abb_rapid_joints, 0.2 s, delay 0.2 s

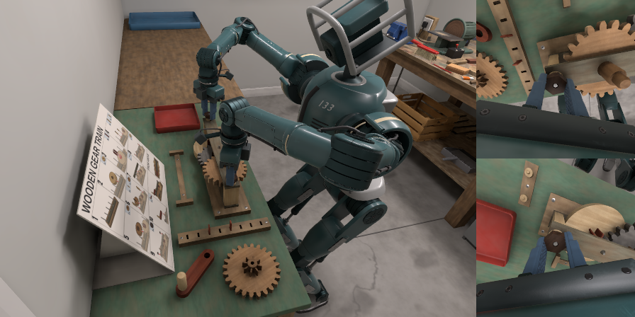R joints 123 52 -112 113 -71 87 23, 410 -222 131, 1 -1 -100, -55 83 -1, 30. L joints 123 35 -112 110 -66 80 43, 410 126 132, 1 0 -100, -42 -91 -1, 29. Torso joints 309. Base. Camera 569 712 694, -22 -74 -63, -97 25 4
T_ROB_R: MoveAbsJ [122.6,51.6,-112.0,112.8,-70.8,86.8,23.2], vmax, fine, tool0;
T_ROB_R: g_MoveTo 29.5;
T_ROB_L: MoveAbsJ [122.9,35.1,-111.6,109.7,-66.0,80.3,42.7], vmax, fine, tool0;
T_ROB_L: g_MoveTo 29.4;
Set_torso [309.5];
Set_base [0.0,0.0,0.0];

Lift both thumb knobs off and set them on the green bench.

T_ROB_R: MoveAbsJ [119.0,52.7,-107.4,112.5,-71.9,89.3,-33.2], vmax, fine, tool0;
T_ROB_R: g_MoveTo 18.4;
T_ROB_L: MoveAbsJ [129.4,32.2,-119.4,109.8,-61.4,75.3,96.2], vmax, fine, tool0;
T_ROB_L: g_MoveTo 18.5;
